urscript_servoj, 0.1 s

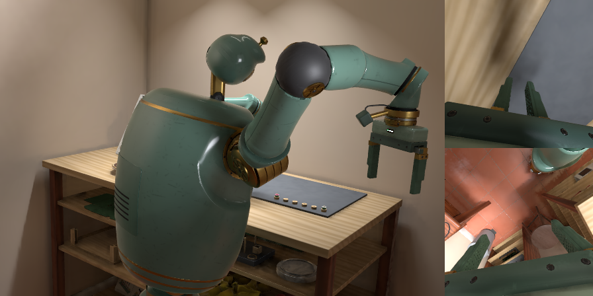R joints 38 137 -15 122 164 -98 42, 324 -422 278, 0 0 -100, 0 100 0, 110. L joints 104 75 -86 123 131 -115 37, 426 341 109, -1 0 -100, 76 65 -1, 24. Torso joints 219. Base. Camera -490 -1164 565, 46 86 -22, 88 -47 5
servoj([0.6651, 2.3842, -0.2636, 2.1327, 2.8573, -1.7038, 0.7308]) # right
rq_move(0) # right
servoj([1.8132, 1.3032, -1.5035, 2.1442, 2.2834, -2.0088, 0.6451]) # left
rq_move(200) # left
set_torso([0.219])
set_base([0.000, 0.000, 0.0000])

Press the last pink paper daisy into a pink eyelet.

servoj([0.6681, 2.3857, -0.2643, 2.1314, 2.8614, -1.7063, 0.7295]) # right
servoj([1.8495, 1.1351, -1.5501, 2.0821, 2.2620, -1.9704, 0.8175]) # left
set_base([0.000, 0.000, -0.0001])
